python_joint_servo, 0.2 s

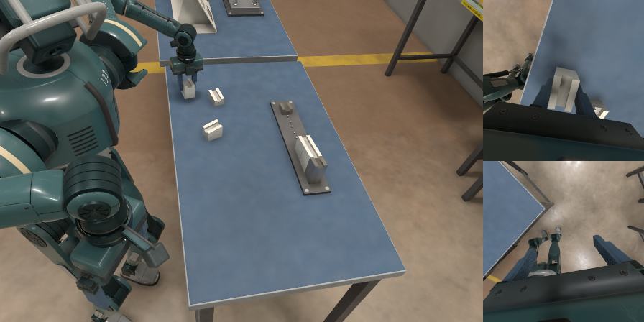R joints -14 130 33 107 -49 91 -146, 373 -302 1249, 0 0 -100, 0 -100 0, 110. L joints 84 137 -108 127 80 -70 123, 109 519 945, -1 1 -100, 74 67 0, 40. Torso joints 466. Base. Camera 589 -499 1813, -15 64 -75, 94 32 9
right.servo_j([-0.247, 2.273, 0.584, 1.865, -0.851, 1.585, -2.544])
right.gripper.move(0.110)
left.servo_j([1.466, 2.396, -1.877, 2.218, 1.390, -1.230, 2.152])
left.gripper.move(0.040)
torso.move(0.466)
base.move(0.000, 0.000, 0.000)

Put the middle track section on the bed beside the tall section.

right.servo_j([-0.249, 2.276, 0.585, 1.862, -0.850, 1.585, -2.546])
left.servo_j([1.469, 2.343, -1.745, 2.238, 1.464, -1.339, 2.202])
left.gripper.move(0.035)
